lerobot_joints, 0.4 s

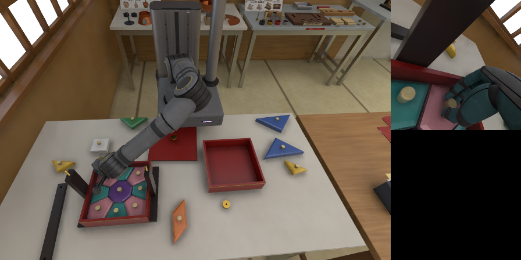R joints -13 70 -58 94 20 50 94, 371 -305 55, -3 -4 -100, -68 -74 5, 10, tips 12 26 104, 21 48 106, 5 49 106. Torso joints 592. Base. Camera 747 -20 754, -63 9 -77, 10 99 4
{"j1.pos": -13.5, "j2.pos": 69.6, "j3.pos": -58.0, "j4.pos": 94.0, "j5.pos": 19.8, "j6.pos": 50.2, "j7.pos": 93.6, "grip.pos": 13, "thumb_x.pos": 12.1, "thumb_y.pos": 25.5, "thumb_z.pos": 104.2, "index_x.pos": 20.8, "index_y.pos": 47.8, "index_z.pos": 105.7, "middle_x.pos": 5.4, "middle_y.pos": 49.3, "middle_z.pos": 105.7, "t1.pos": 592.1, "forward.pos": 0.0, "left.pos": 0.0, "turn_left.pos": 0.0}

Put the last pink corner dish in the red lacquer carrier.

{"j1.pos": -25.8, "j2.pos": 59.5, "j3.pos": -63.1, "j4.pos": 105.9, "j5.pos": 16.4, "j6.pos": 49.7, "j7.pos": 91.5, "grip.pos": 41, "thumb_x.pos": 12.6, "thumb_y.pos": 16.2, "thumb_z.pos": 104.2, "index_x.pos": 19.9, "index_y.pos": 61.5, "index_z.pos": 105.1, "middle_x.pos": 5.5, "middle_y.pos": 60.6, "middle_z.pos": 104.8, "t1.pos": 592.2, "forward.pos": 0.2, "left.pos": 0.1, "turn_left.pos": 0.0}
